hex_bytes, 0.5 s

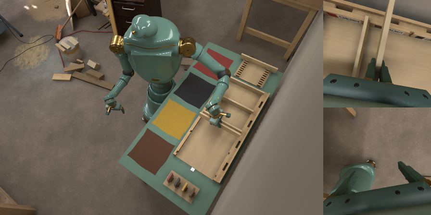R -535 1675 837, 0 100 0, -99 0 12, 110. L 261 1485 605, 31 93 -22, -57 0 -82, 11. Base. Camera 2396, -8 89 45, 100 9 0

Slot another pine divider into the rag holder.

8008008008008008000007CEC70871800800800FEF800800800
